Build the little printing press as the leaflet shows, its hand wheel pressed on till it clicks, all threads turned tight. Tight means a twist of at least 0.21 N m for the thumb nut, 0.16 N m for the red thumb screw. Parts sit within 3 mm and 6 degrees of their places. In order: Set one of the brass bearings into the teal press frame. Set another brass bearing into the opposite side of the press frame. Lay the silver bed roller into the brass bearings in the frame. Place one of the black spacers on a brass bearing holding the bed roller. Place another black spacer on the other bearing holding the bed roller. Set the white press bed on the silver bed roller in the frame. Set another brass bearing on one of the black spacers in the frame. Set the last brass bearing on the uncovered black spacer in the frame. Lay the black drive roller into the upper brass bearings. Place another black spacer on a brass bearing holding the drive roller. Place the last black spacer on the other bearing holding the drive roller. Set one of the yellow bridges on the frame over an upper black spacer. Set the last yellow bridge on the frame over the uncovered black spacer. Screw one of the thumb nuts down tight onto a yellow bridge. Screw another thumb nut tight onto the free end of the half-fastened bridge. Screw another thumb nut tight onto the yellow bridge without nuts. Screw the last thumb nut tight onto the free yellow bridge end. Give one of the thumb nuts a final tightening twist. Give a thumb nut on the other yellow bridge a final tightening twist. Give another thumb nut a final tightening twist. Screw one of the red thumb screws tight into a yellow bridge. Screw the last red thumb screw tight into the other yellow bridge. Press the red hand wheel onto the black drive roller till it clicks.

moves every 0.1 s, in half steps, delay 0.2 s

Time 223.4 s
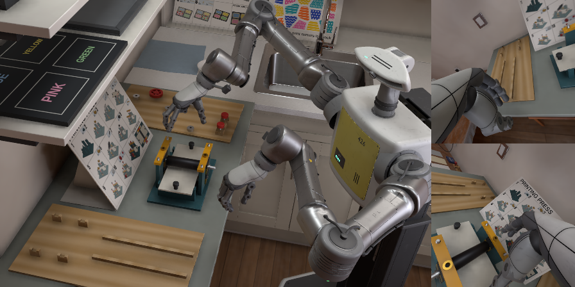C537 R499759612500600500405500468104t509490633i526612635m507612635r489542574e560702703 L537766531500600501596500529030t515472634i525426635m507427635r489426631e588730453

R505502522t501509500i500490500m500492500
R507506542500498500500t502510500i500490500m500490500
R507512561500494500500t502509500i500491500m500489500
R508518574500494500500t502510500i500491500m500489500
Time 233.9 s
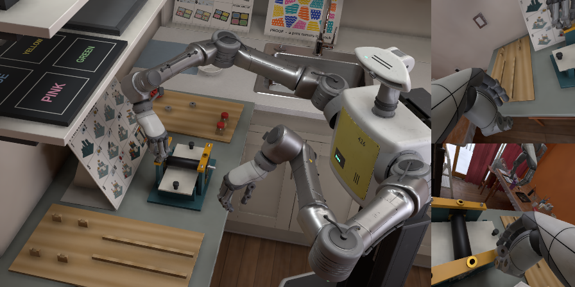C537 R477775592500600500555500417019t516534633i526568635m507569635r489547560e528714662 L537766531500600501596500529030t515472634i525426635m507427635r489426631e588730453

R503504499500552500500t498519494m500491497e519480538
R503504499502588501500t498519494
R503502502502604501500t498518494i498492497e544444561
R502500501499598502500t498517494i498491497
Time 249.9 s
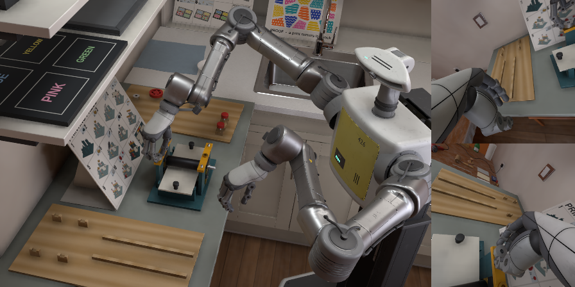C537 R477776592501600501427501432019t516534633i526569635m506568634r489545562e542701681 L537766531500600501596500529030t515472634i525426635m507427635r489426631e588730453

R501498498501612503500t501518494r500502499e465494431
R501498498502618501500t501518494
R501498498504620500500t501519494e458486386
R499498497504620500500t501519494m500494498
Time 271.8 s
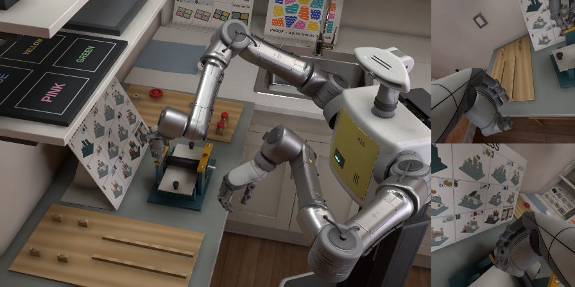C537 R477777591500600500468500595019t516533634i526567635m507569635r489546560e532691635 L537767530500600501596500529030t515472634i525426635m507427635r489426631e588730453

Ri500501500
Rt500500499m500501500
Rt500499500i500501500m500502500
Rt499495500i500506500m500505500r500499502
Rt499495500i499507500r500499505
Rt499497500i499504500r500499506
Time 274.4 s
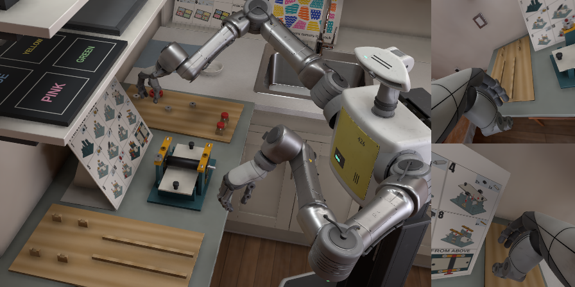C537 R462771673501600500424501565040t514522634i526579635m507578636r489543571e557699699 L537766531500600501596500529030t515472634i525426635m507427635r489426631e588730453

R471520614499478502500
R469522613499480502500
R466524611501480503500
R465530605501482503500
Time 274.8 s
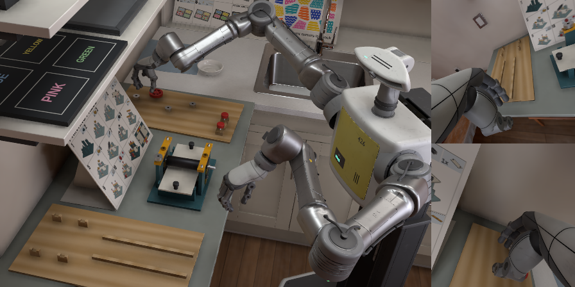C537 R456776697501600500414501551040t514522634i526579635m507578636r489543571e563705706 L537766531500600501596500529030t515472634i525426635m507427635r489426631e589730453

R462534601501484503500
R464540584501488503500
R471544562501492503500e449538468
R481538533e460530473
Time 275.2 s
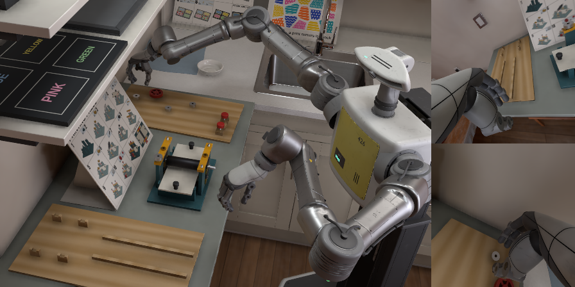C537 R448784720502600500408501539040t514522634i526579635m507578636r489543571e559710706 L537766531500600501596500529030t515472634i525426635m507427635r489426631e589730453

R493528512
R498516499
R500504496
hold
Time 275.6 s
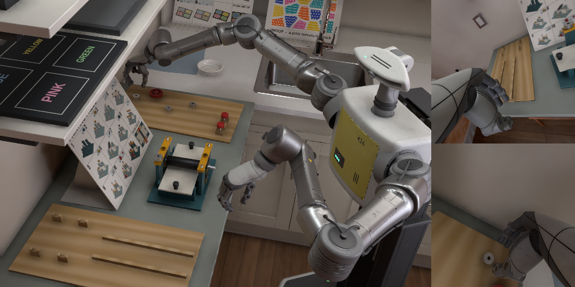C537 R444792727501600500407501536040t514522634i526579635m507578636r489543571e552716702 L537767531500600501596500529030t515472634i525426635m507427635r489426631e589730453

hold
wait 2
R505496496
R505494496
hold
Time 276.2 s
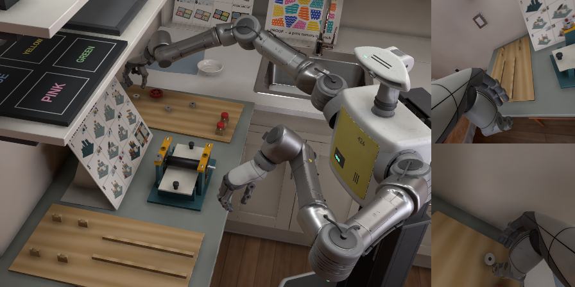C537 R444792727501600500407500537040t514522634i526579635m507578636r489543571e552716701 L537766531500600501596500529030t515472634i525426635m507427635r489426631e589730453

hold
R502508497
R503520495
R502536497
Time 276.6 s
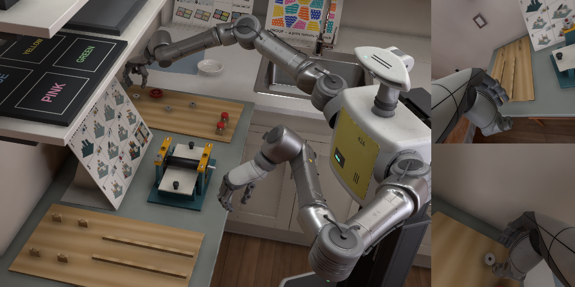C537 R444792727500600500407500537040t514522634i526579635m507578636r489543571e552716701 L537766531500600501596500529030t515472634i525426635m507427635r489426631e589730453

R502546497501500503500
R504544498
R504536498
R504522498
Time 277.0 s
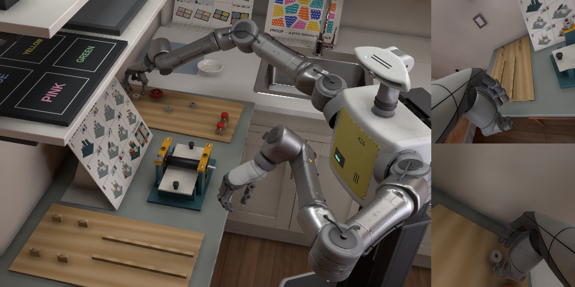C537 R444801727500600500407500537040t514522634i526579635m507578636r489543571e550720701 L537767531500600501596500529030t515472634i525426635m507427635r489426631e589730453

R504512498
hold
R504498498
Rt500503500i500498500m500498500
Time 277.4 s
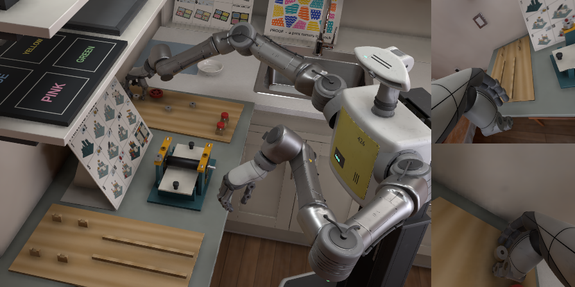C537 R444806727500600500407500537040t514522634i526579635m506578636r489543571e549723700 L537766531500600501596500529030t515472634i525426635m507427635r489426631e589730453

Rt501506500i500495500m500494500
Rt501509500i500492500
Rt501505500i500495500m500494500
Rt501505500i500495500m500494500
Rt501505500i500496500
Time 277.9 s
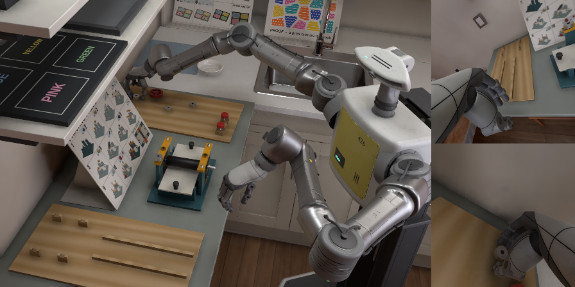C537 R444806727500600500407500537031t515526634i526574636m506573636r489543571e549723700 L537766531500600501596500529030t515472634i525426635m507427635r489426631e589730453

hold
Rt501506499i500497500m500497499
Rt501513496i499495498m500494497r500501497
Rt501517495i499493497m500492496r500500497
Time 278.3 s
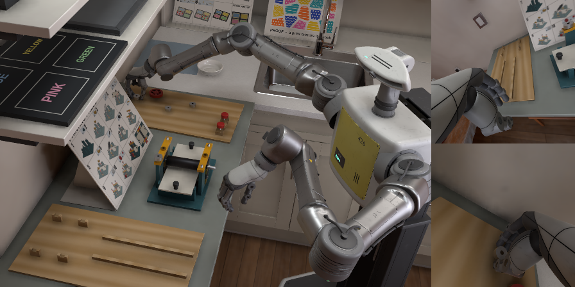C537 R444806727500600500407500537023t515529635i526569636m506568636r489543571e549723700 L537766531500600501596500529030t515472634i525426635m507427635r489426631e589730453

Rt501513497i499494498m500494498r500500497
Rt501515496i499493498m500493498r500500497
Rt501517495i499492498m500492497r500500497
Rt501516496r500500497
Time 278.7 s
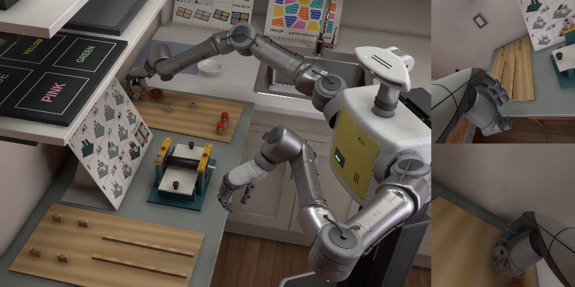C537 R444806727500600500407500537020t515531634i526567635m507567635r489543568e549723700 L537766531500600501596500529030t515472634i525426635m507427635r489426631e589730453

Rt501514496i499493498m499493497r500501497
R504496498t501512497i499494499m499494498r500501497
R504482498t501511497m500495498r500501497
R504462498t500509498i499496499m500496499e498484496
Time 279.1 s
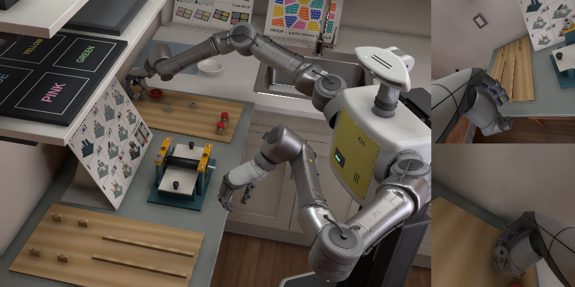C537 R444806727500600500407500537019t515531634i526567635m507566635r489544564e549723700 L537766531500600501596500529030t515472634i525426635m507427635r489426631e589730453

R508430491500498500500t500506499i499497499m500497499r500501499
R518406478500494500500t500505499i499498499r500501500
R533406452500480500500t500505499m500497499r500500502
R546420427500464500500t500505499
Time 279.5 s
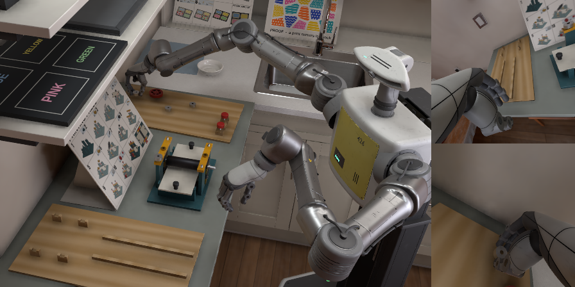C537 R444799726500600500407500536020t515531634i526568636m507567635r489545561e551718701 L537767531500600501596500529030t515472634i525426635m507427635r489426631e589730453

R550440413498450499500t500506499i500497499
R549454408498442499500t500507498
R545466406499436497500t500507498
R542470406499434497500t500507498e516488505
